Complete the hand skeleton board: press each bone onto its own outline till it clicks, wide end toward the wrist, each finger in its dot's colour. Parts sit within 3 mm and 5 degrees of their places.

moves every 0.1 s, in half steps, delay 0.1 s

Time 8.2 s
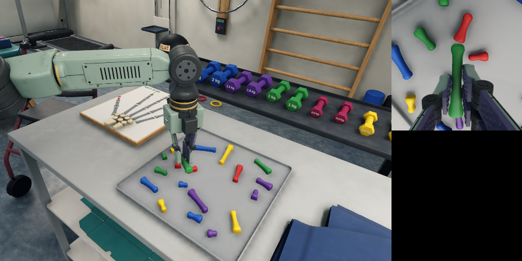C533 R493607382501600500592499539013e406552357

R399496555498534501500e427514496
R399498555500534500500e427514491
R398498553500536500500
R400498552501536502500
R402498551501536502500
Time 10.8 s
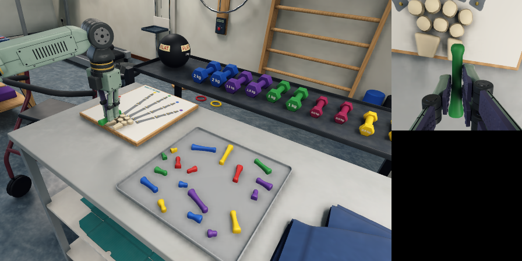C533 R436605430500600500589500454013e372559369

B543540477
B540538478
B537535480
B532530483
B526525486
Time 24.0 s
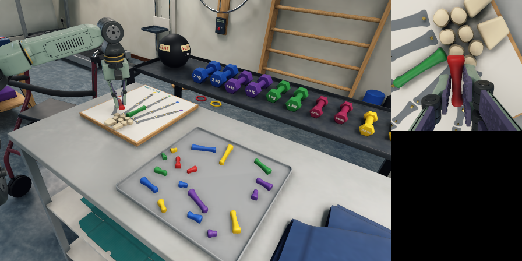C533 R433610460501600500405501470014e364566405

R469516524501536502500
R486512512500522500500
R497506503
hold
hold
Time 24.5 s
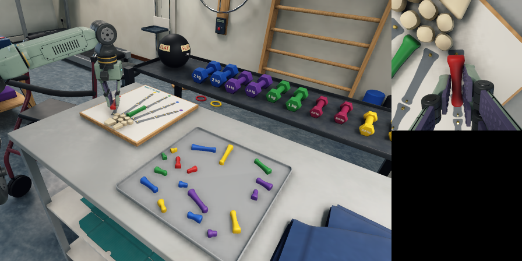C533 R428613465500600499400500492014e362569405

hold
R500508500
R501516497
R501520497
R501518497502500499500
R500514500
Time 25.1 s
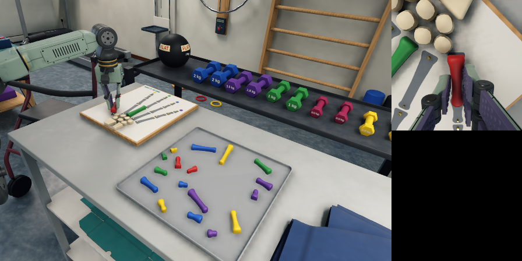C533 R428616464500600500400500492014e362570405

R500510500
R498508501
R500506500
R500506500
R500504500
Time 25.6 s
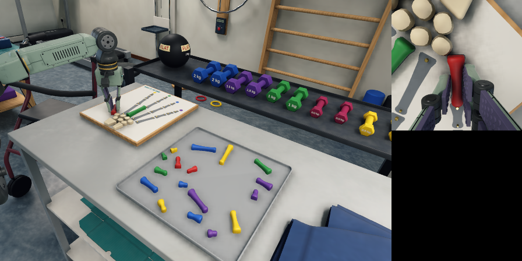C533 R428618464500600500400500492014e361571405

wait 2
R500500500
R500496500
hold
R501496502500502500500
hold
R500500500
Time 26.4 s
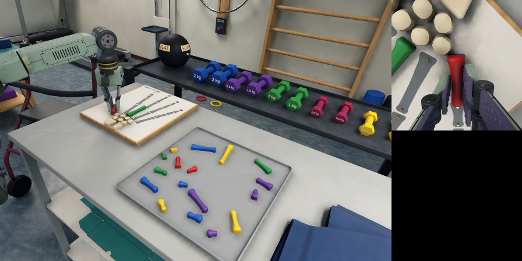C533 R428618465500600500400501493014e361571405

R500504500
R500506500
R500506500
R500508500
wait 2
R500514500
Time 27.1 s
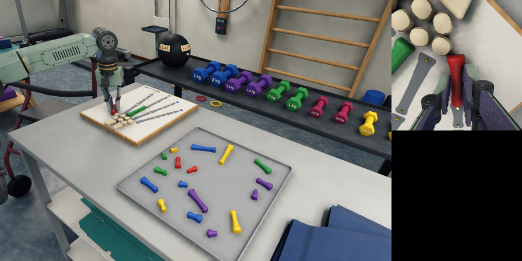C533 R428618464500600500400500493014e361571405

R500522500
R500528500
R501532502
R501532502
hold
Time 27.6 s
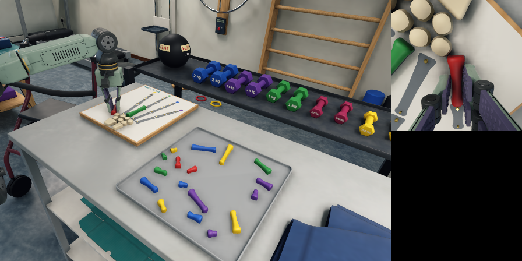C533 R428619464500600501400500493014e361572405

R501522502
R501512502
R501510502
R501508502
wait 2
R500502500500500500500
hold
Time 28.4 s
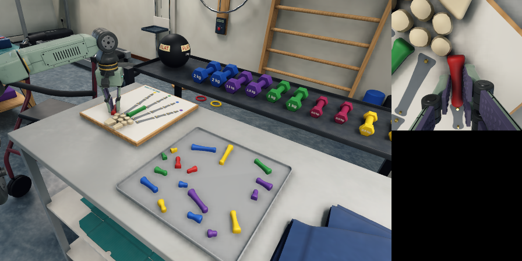C533 R428619464500600500400500493014e361572405

hold
hold
R501502502500500500510
R501502502500500500506
hold
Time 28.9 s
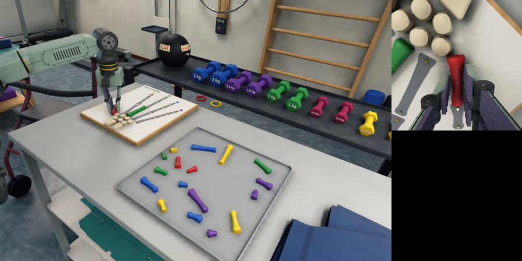C533 R428618464500600500400500493017e361571405

hold
R500498500
R500494500
R500488500499500498500
R500476500
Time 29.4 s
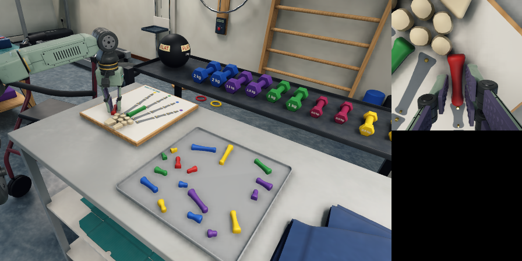C533 R428618465500600500400500493020e361571405

R507466495500500500510
R528464484500504500500
R554468469500508500500e522472506
R577476455500510500500e534458508
R593482447500512500500e544462512
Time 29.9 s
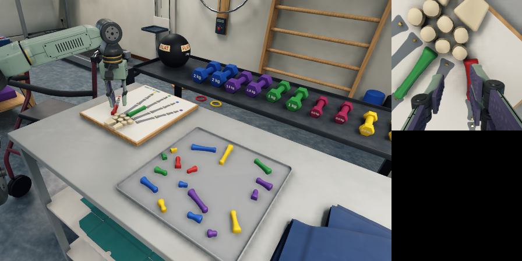C533 R435610460500600500400500496030e364567405

R599486442500512500500
R601490441500512500500
R603492440500514500500
R603494440499514498500
R603496440499514498500
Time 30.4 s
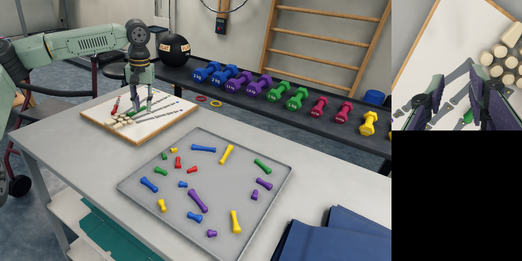C533 R461607445500600501400500508030e377560410

R600498444500512500500
R603500440500514500500
R600502444499514498500
R601502441499512498500
R603504440500512500500
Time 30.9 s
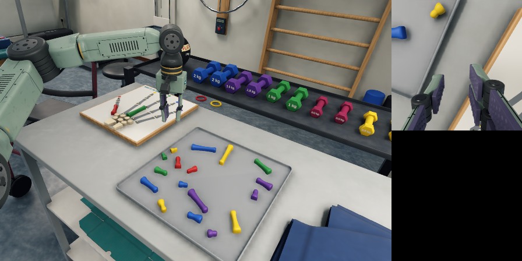C533 R488607430500600500402500520030e397559413

R599506442500514500500
R599508442499514498500
R601510441499514498500
R598514444502512499500
R589516448502514499500
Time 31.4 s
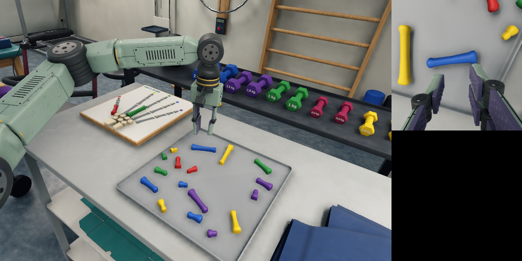C533 R514609415500600500405500531030e422559412

R570518460499512498500
R552518470499510498500
R537518480501508497500
R520514490
R507510495
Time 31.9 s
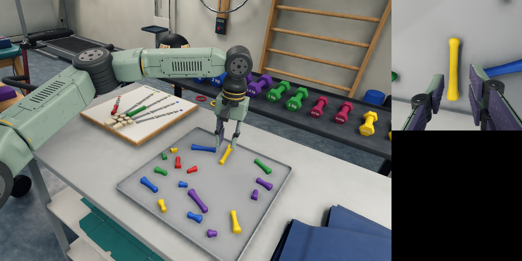C533 R529613407500600500408500540030e439562407

hold
R500502500
hold
hold
R500516500
R500530500
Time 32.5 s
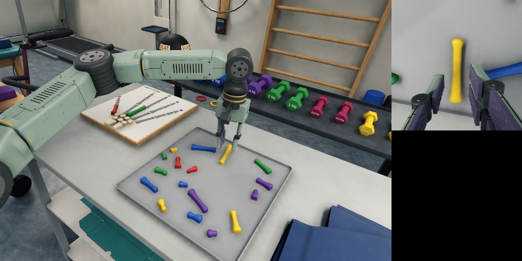C533 R530614406501600500408500540030e439563407

R500538500
R502530499500502500500
R500522500
R500514500
hold
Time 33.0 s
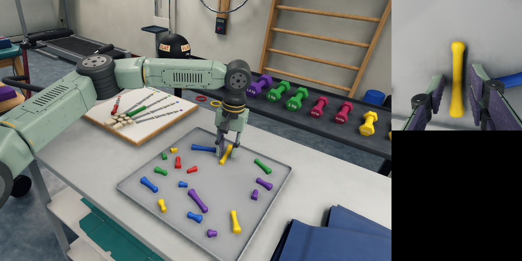C533 R530622406500600500409500541030e439566408

hold
R500500500500500500470
hold
hold
hold
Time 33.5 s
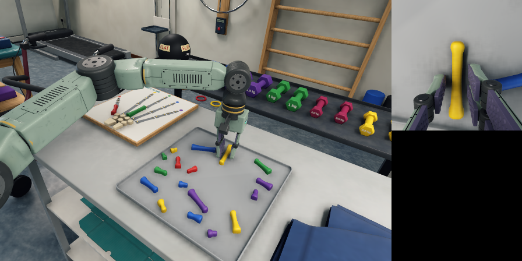C533 R530622406500600500409500541023e439567408

hold
hold
hold
hold
R500498500
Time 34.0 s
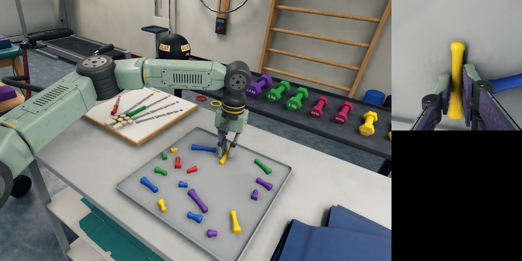C533 R530622406500600500409500541013e439567408

R500488500
R500476500
R500464500
R499458498
R500464500
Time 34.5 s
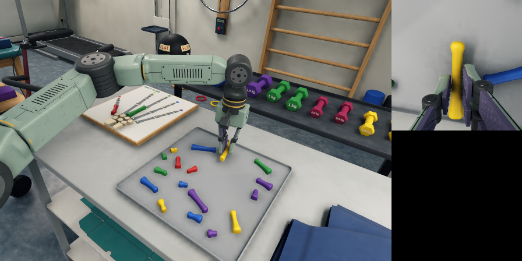C533 R530617406500600500409500541013e439565408

R500474500
R500488500
hold
hold
R489492509500484500500
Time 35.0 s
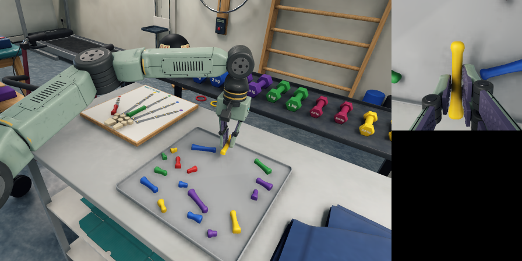C533 R530612406500600500409500541013e440562407

R475484517500466500500
R458482530500446500500
R445486540498432501500
R432488550498424501500
R421488554500420500500
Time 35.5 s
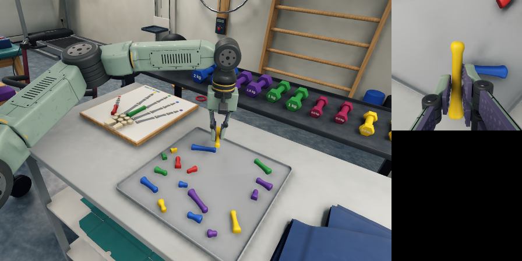C533 R520609413500600500400500500013e432559409

R416490558500422500500
R418492558498422501500
R419496560499422503500
R419496560501424502500
R417496560501422502500
